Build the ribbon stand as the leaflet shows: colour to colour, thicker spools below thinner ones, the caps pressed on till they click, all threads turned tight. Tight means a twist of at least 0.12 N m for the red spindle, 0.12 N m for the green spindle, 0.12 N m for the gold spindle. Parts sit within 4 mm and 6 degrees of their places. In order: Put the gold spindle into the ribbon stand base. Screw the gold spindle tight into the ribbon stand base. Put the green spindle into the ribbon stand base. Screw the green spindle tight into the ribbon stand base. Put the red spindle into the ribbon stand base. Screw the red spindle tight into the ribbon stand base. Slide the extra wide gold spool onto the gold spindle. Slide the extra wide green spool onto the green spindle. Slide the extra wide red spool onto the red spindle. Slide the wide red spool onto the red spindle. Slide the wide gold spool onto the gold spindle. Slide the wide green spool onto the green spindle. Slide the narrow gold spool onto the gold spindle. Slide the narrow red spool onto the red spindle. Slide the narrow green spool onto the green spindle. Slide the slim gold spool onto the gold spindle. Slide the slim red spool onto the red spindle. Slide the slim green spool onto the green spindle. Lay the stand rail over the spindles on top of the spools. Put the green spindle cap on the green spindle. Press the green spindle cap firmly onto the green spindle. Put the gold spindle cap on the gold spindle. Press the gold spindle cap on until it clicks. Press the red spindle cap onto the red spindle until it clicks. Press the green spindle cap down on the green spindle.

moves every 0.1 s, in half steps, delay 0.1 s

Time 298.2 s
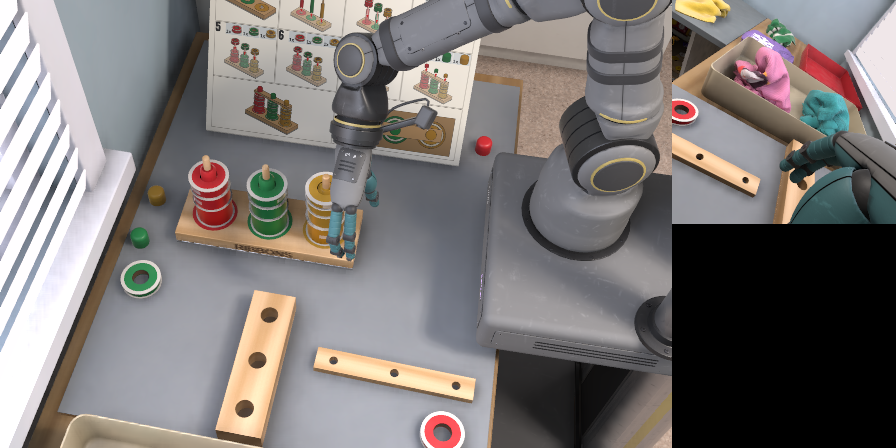C556 R515727399518598493464500407078t512494604i520584605m505584606e574634420

R566562368499444499500
R566564368499444499500
R566568368499444499500
R565570370499444499500
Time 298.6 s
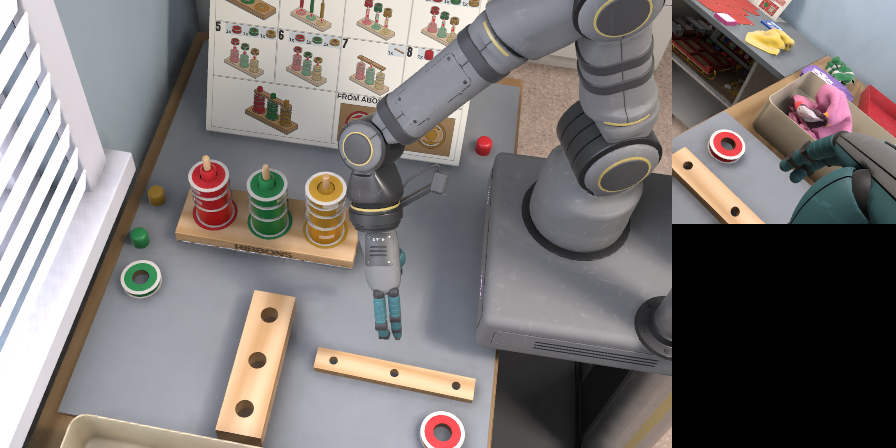C556 R526738377520598499496500400078t512494604i520584605m505584606e568636414

R565572372499444499500
R559574381500446500500
R554574393500450500500
R540568420500460500500
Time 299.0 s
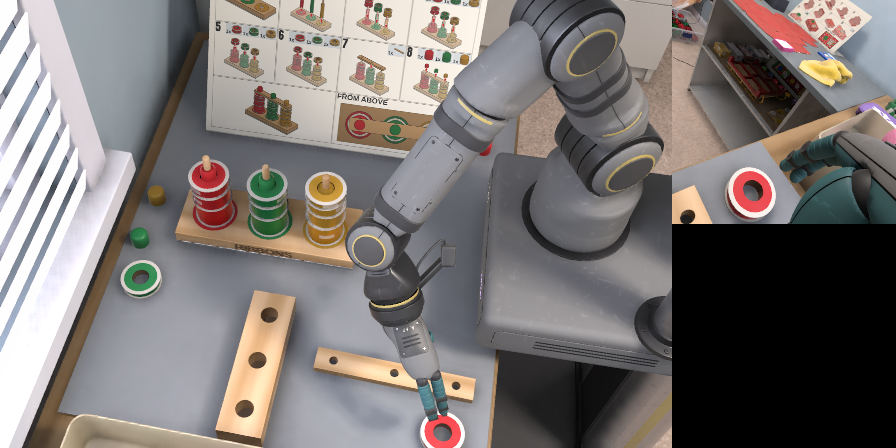C556 R537750357520598506527501404078t513494604i520584605m505584606e557642404

R526558446499470499500e458544449
R514538471e476528468
hold
R501506499499498501500
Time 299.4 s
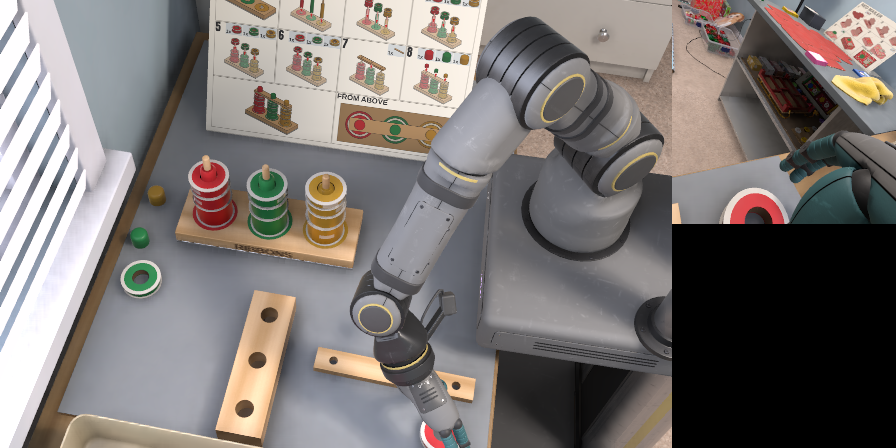C556 R540758350520598509540500408078t513494604i520584605m505584606e551648398

R500500503
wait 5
R500498503
hold
hold
R499512501t500505500i500494500m500495500
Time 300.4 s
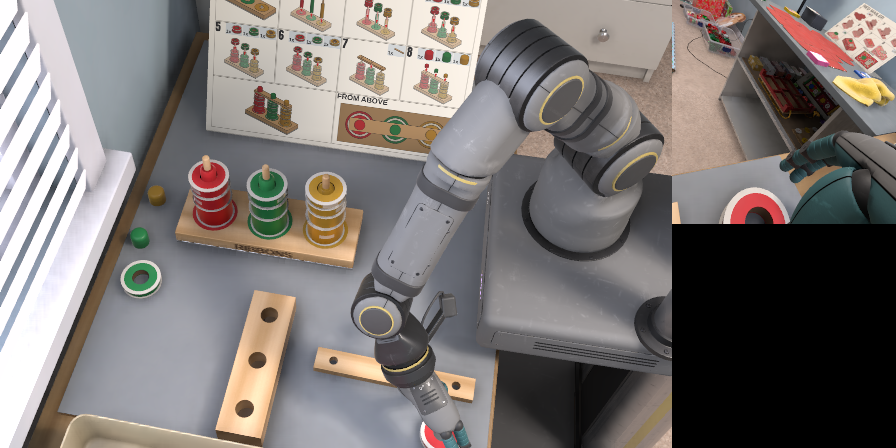C556 R540758350519598508540500408078t513494604i520584605m505584606e551648398

R497524503t500511500i500488500m500490500
R497532503t500511500i500488500m500489500
R499532501t500510500i500488500m500489500
R500524503t500510500i500490500m500488500
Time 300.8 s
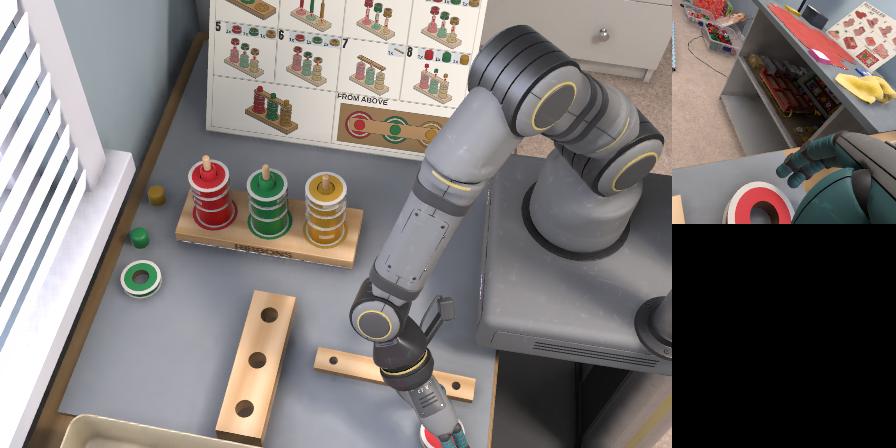C556 R540762350519598508540500409058t513504605i520573605m505575606e548651397

R499514501t500510500i500495500m500495500
R500508503t500502500i500499500m500500499
Rt500508500i499496500m500498499
Rt501513500i499493500m500495499
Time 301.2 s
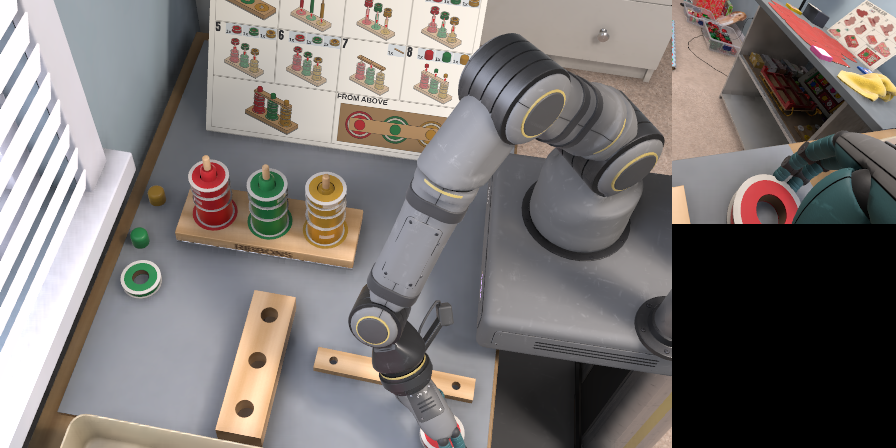C556 R540764350519598508540500408053t513506605i520571605m505571605e547652397

Rt501514499m500494499
Rt501514499i499492499
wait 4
R500498503
R498484504500502500500
R495464507500508500500
R481438520500518500500
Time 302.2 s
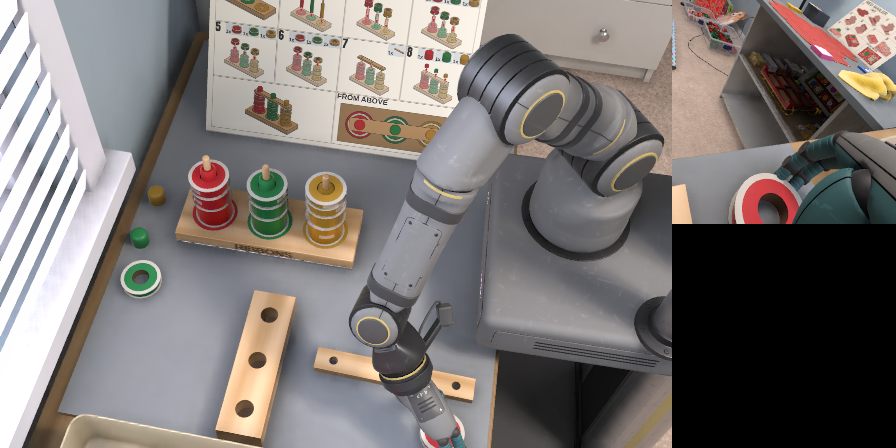C556 R540763350519598508540500408051t512507605i520570605m505570605e548651397

R466422540500532500500
R442412564500544500500
R424412583500552500500
R412416597500556500500
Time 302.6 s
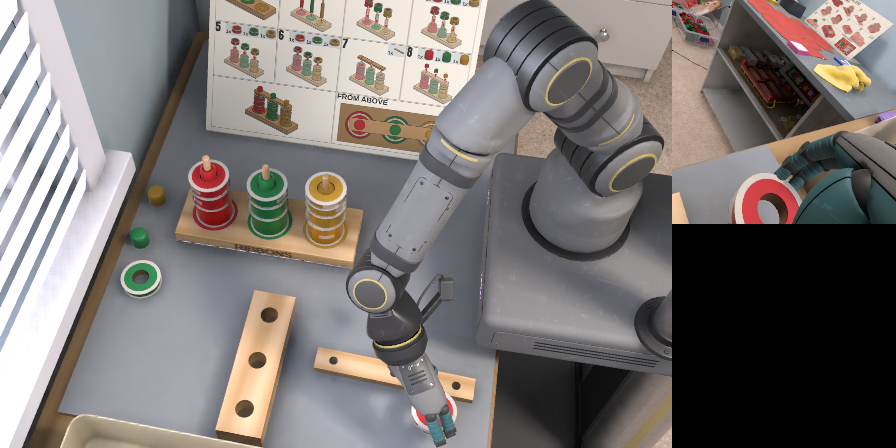C556 R534751357520598505522500402051t513507605i520570605m505570605e557642406

R407420602500556500500
R402426606500558500500
R401430608499558499500
R401434611499558499500
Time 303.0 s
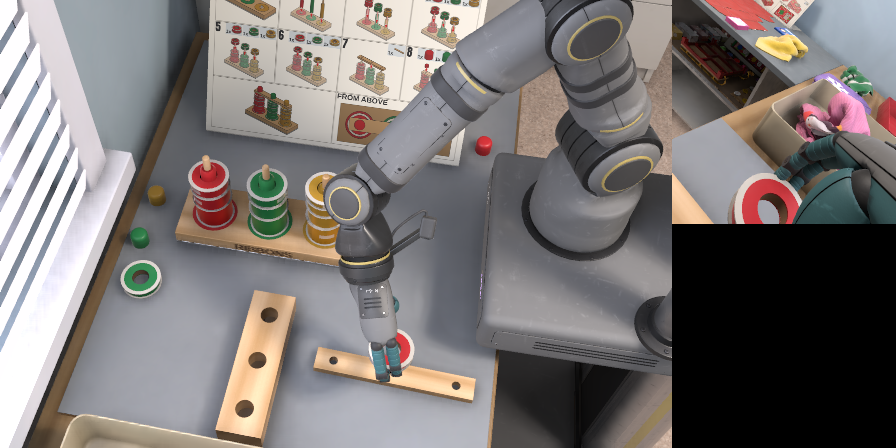C556 R518738373520598498489500401051t513507605i520570605m505570605e563638414

R401438611501558499500
R399440612501558499500
R399444612500558500500
R398446613500558500500
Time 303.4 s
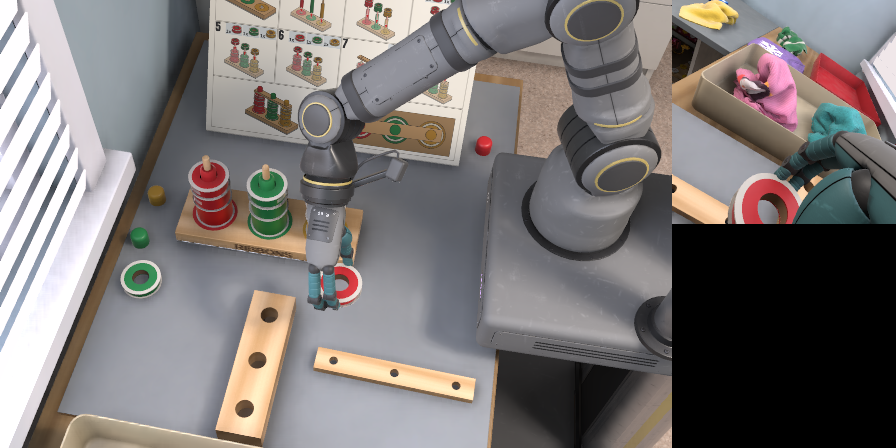C556 R501727390519598491457500410051t513507605i520570605m505570605e564637418

R398450613500558500500
R398452613501558501500
R396458615501558501500e464516508
R395464616501558501500
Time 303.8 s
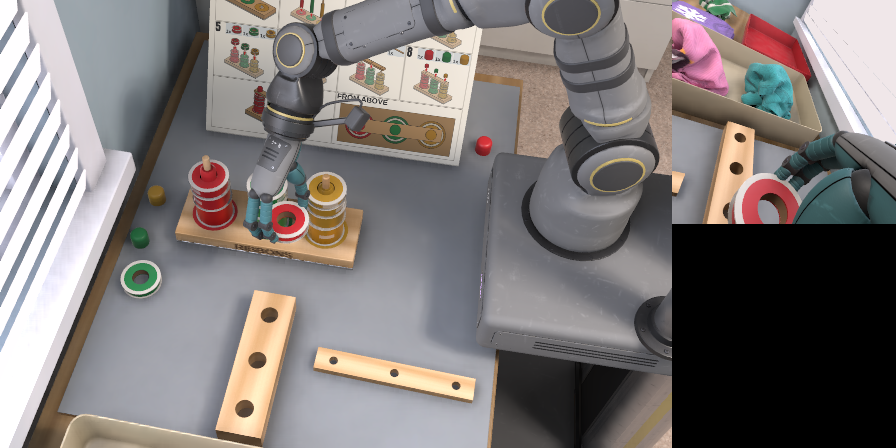C556 R484719409515598485430500429051t513507605i520570605m505570605e560639420

R395474613501558501500
R399494609501556501500
R410514600501552501500
R435534574500542500500
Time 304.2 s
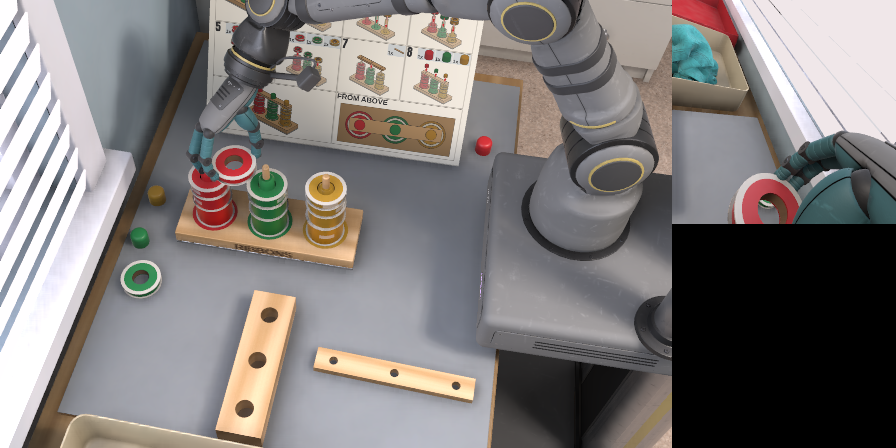C556 R467715427510598482411501455051t513507605i520570605m505570605e551644423

R457542545500532503500
R481534520501520501500
R493520507
hold
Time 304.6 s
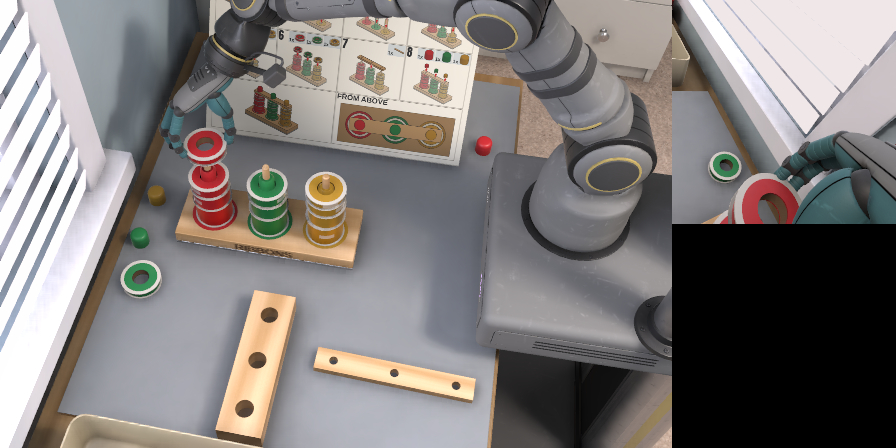C556 R459721435506598480404500472051t513507605i520570605m505570605e547647424

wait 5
R500500500
hold
hold
R500512500
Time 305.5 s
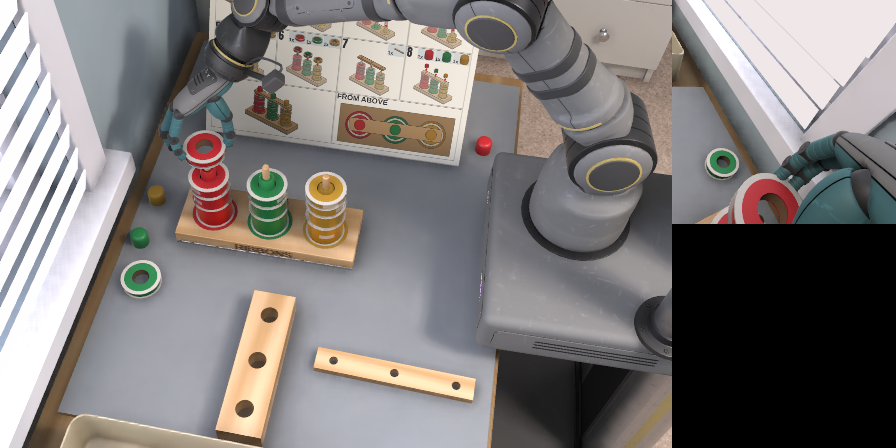C556 R459722434506598481404500472051t513507605i520570605m505570605e547647423

R500524500
R500536500
R499542499
R500548500501500501500
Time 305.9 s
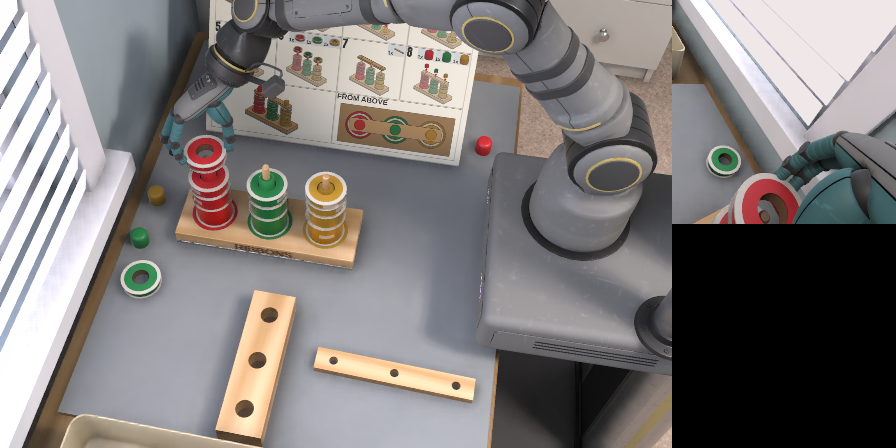C556 R459725434506598480404500472051t513507605i520570605m505570605e546648424

R500550500
R501542501
R500530500
hold
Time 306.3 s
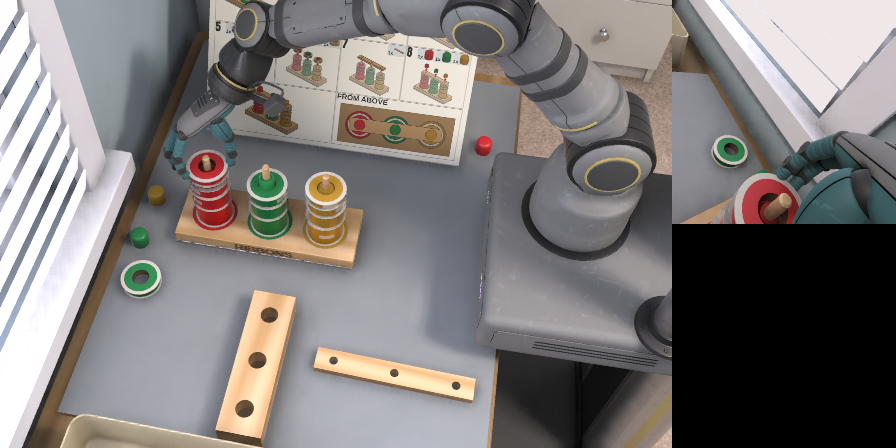C556 R459733434505598481404500472051t513507605i520570605m505570605e543651425

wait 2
Rt501510500i499494500m500496500
Rt500503500i500498500m500499500
Rt500499500i500501500m500501500
Rt500499500i500501500m500501500
Rt500498500i500502500m500502500
R501496501t500498500i500503500m500503500
R501482501t500494500i500507500m500506500
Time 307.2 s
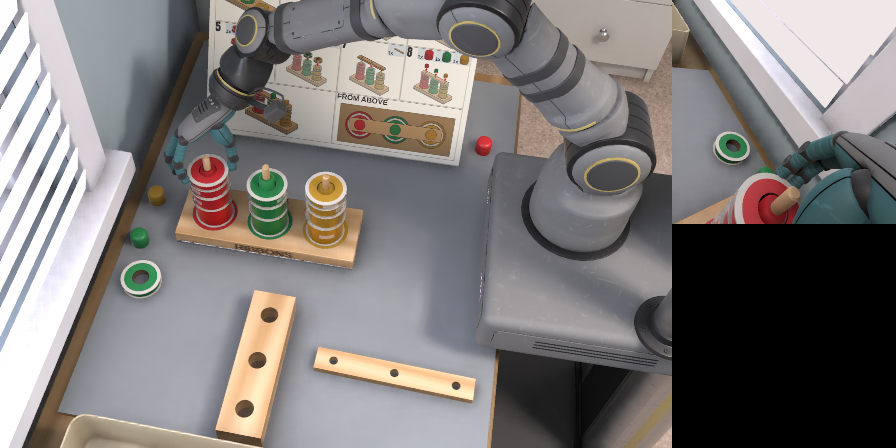C556 R459735434505598481404500472055t513504605i520572605m505572605e543651425

R500464503t500489500i500512500m500511500
R499440501t500491500i500508500m500510500
R500422497500498500500i500506500
R510416472504490502500
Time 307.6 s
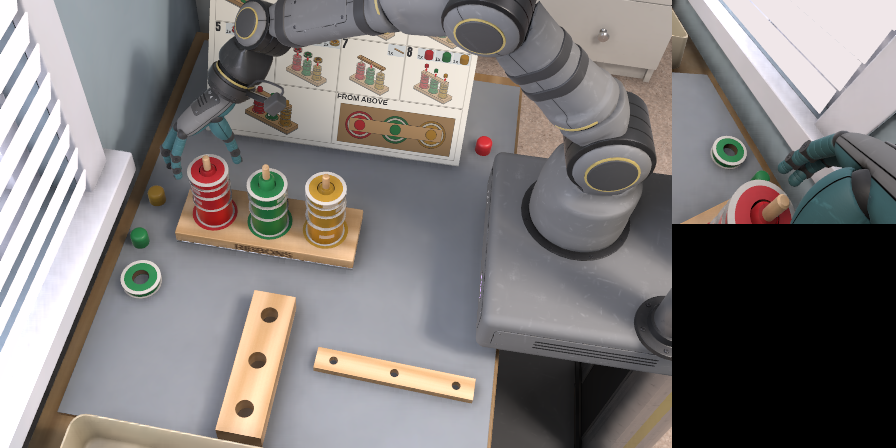C556 R459730434505598481404500472075t512495605i520582605m505582605e545649425

R518428443511480503500
R518472410517470506500e533474462
R513524393521464508500
R497568391521462511500
